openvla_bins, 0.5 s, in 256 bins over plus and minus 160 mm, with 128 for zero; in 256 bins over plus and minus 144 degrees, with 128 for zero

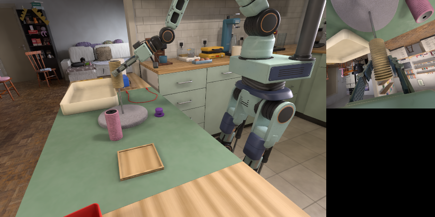R -216 -181 811, -83 52 19, 5 41 -91, 54. Base. Camera 409, -5 -91 -41

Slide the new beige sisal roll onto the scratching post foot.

132 204 162 128 128 128 74 128 128 128
